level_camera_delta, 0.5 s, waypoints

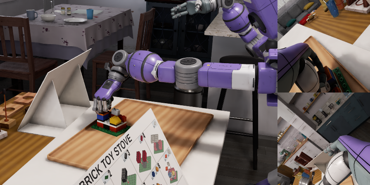R 209 263 1832, -53 20 -82, -82 12 56, 96, tips 15 -12 123, 21 106 124, 4 106 125, -13 107 122. L -121 619 1490, 0 100 1, 59 -1 81, 0, tips 18 -37 103, 19 -54 104, 7 -43 66, -10 -41 59. Base. Camera 680, 1 33 94, 100 -3 0

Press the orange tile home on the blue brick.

R499501500500500500500 L493467479499510499529t498520504i497475504m499499508r500501506 B500500500
